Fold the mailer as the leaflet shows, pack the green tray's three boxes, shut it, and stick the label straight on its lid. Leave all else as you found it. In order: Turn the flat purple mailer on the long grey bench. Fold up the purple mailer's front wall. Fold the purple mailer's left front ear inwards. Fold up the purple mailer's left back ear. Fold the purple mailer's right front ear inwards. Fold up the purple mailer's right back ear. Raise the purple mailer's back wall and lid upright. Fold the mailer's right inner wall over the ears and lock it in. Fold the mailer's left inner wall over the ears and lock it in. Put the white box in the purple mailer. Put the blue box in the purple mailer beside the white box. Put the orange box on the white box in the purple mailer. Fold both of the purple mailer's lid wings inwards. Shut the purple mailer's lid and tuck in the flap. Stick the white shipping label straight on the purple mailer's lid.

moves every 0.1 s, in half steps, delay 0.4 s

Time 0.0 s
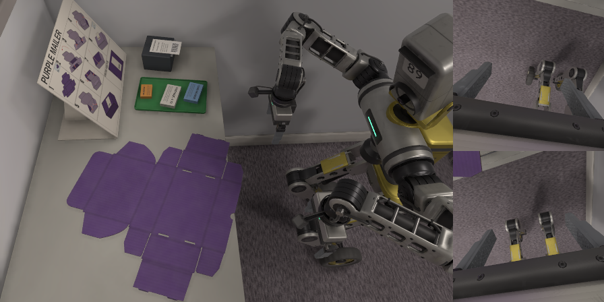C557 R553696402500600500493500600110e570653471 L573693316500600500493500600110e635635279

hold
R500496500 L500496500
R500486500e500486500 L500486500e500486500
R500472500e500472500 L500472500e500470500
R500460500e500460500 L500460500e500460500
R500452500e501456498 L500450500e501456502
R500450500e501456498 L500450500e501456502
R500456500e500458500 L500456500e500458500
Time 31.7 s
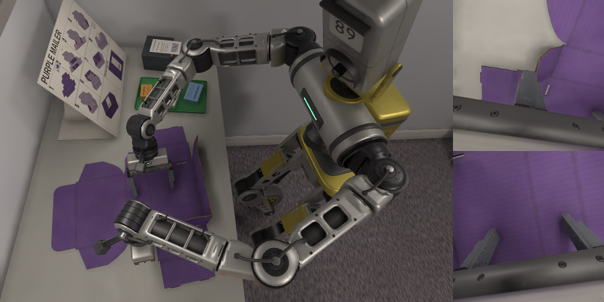C557 R462721354511590458404500473100e490660439 L465708307500600498478502598000e534651285

L493558538497542495500
L499562527497540497500
L493546523500534500500
L494534519500528500500
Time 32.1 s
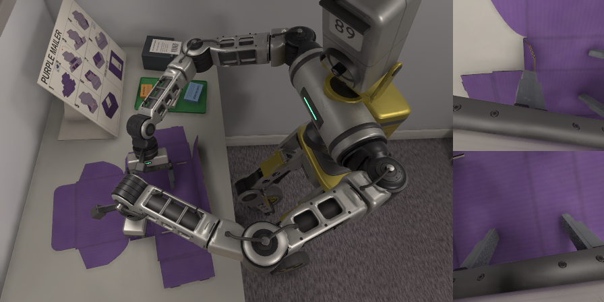C557 R462721354512590457404500473100e490660439 L461706322498600501505499600000e529649292

L495522511500516500500
hold
hold
hold
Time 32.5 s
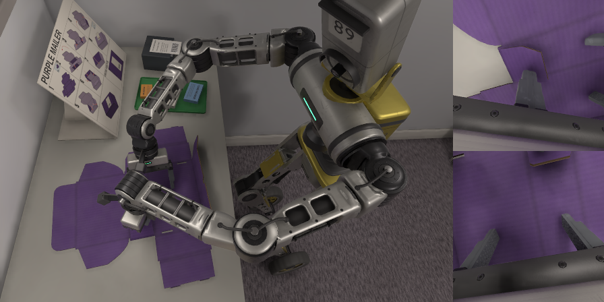C557 R463721354512590458404500473100e490660439 L460716327500600500531500595000e526654298

hold
hold
hold
hold
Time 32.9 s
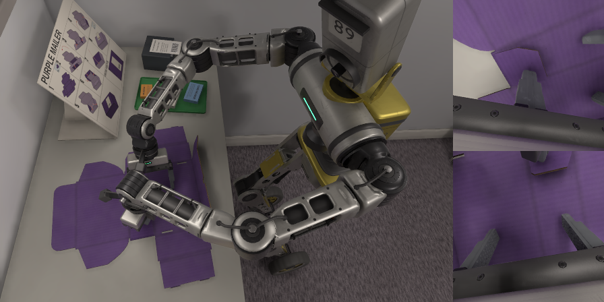C557 R463721354512590458404500473100e490660439 L460718328499600500535500594000e526655300

hold
L498500499
L498484499
L498466499500502500510
L503454503500510500507
L510454509502518501500
L513466514504526501505e510478478
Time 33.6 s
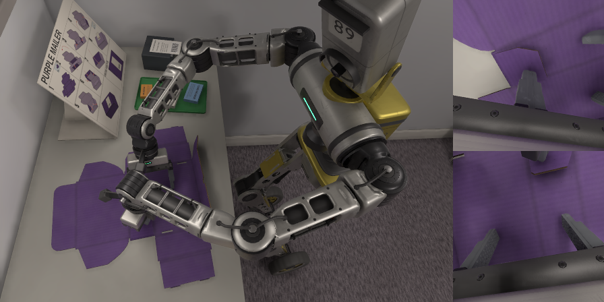C557 R463721354512590458404500473100e490660439 L460718328499600500535500594000e526655300

L516482517505532504511
L520494518505534504500
L520502518505534504508
L522506519505534504500
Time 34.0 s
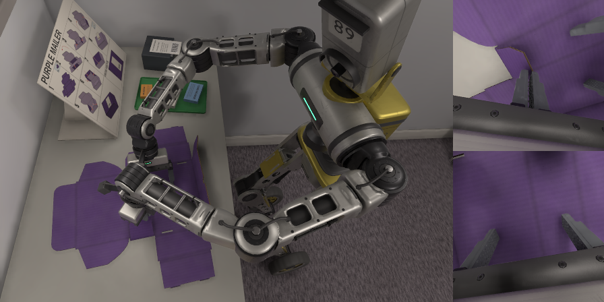C557 R463721354512590458404500473100e490660439 L461709329499600501541500591004e526651297

L522508519505536504512
L524512517505536504500
L528518518505534504516
L532524520505534504500
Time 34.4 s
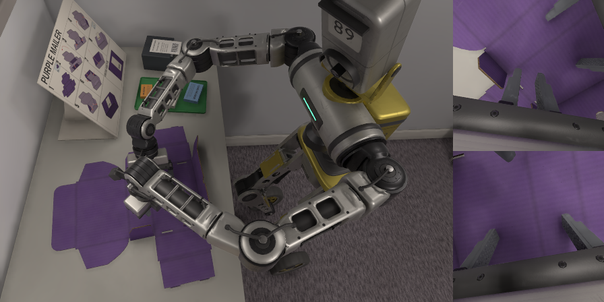C557 R463721354512590458404500473100e490660439 L466706333496600505562499578023e528649292

L534530518505534504516
L534532518505534504500
L534532518505534504513
L531534515505532504500e512512487
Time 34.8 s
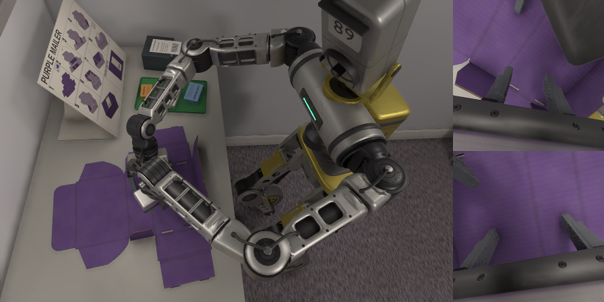C557 R463721354512590458404500473100e490660439 L471708338495599509580499559051e531652288

L525538514504528501500
L514538508502516501500
L503536503
L498532499
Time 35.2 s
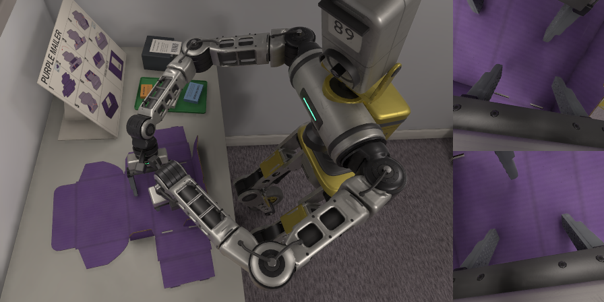C557 R463721354512590458404500473100e490660439 L479714342494599514593500537080e535656285

L499528498
L499530498
hold
hold
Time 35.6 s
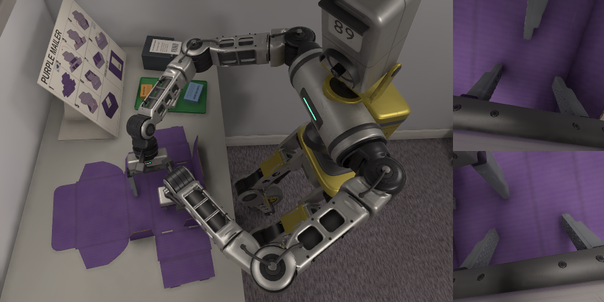C557 R463721354512590458404500473100e490660439 L483721344495598517597501524080e536659284

R506510502504498501494
R507488506504500501474
R513464520508510500500
R521444537513522499479e496450543
R529450550517528499500e501448554
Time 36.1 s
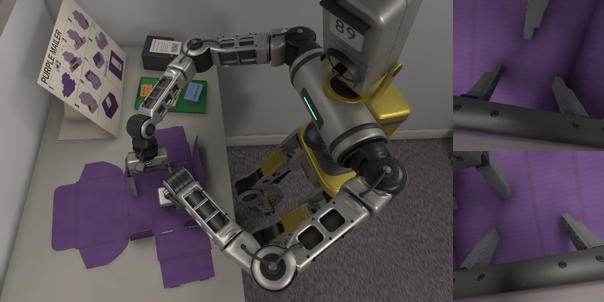C557 R463721354512590458404500473100e490660439 L483721344496598517597500524080e536659284

R533460558518532497480e504454551
R535464560518534495500
R535462558518534495480
R537466559520532495500
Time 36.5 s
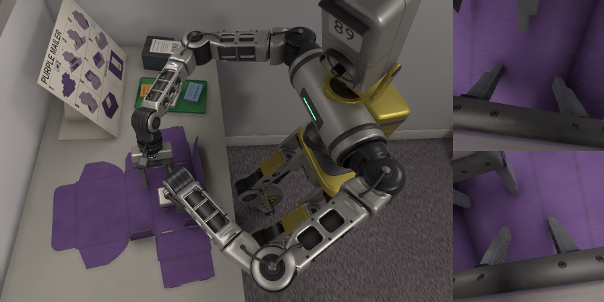C557 R466714358508592462402501481053e490654444 L483721344496598517597500524080e536659284

R540468557520532495495
R552480552520534495500
R564490546520534497500
R571498541520534497500e505482512
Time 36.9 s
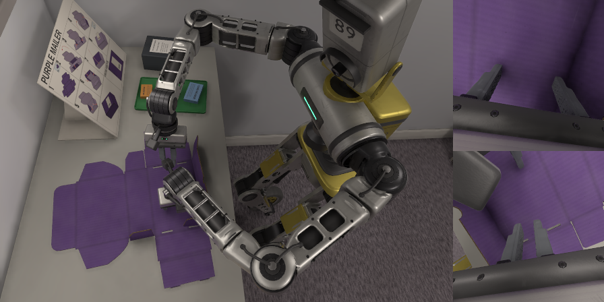C557 R474705371502596473400504505013e491645455 L483721344496598517597500524080e536659284

R572504538518534495494e503484505
R565518533516534496500e501490496
R552534528515534500500e497506495
R527560514510532503500e494526486
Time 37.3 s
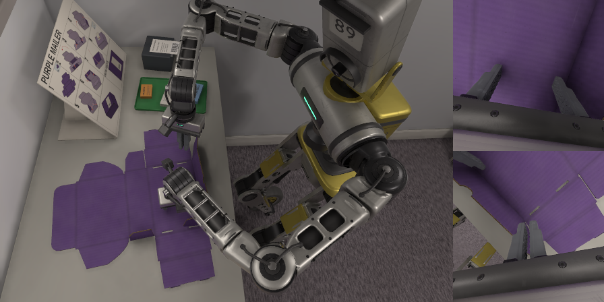C557 R486700382499599487405503530006e493640461 L483721344496598517597500524080e536659284

R505580504507532506500e490536483
R486580506506532508500e494536484 Le504514501
R473564515504532509500
R454536524497532510500
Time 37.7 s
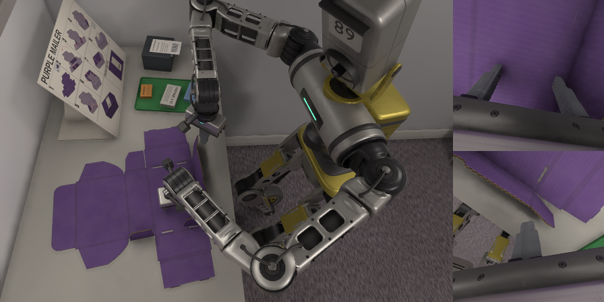C557 R500703390498600499415499553000e493638461 L483721344496598517597500524080e536659284

R436512525489530509500
R429498509482530503500
R429496488478528496500
R438496463481528488500
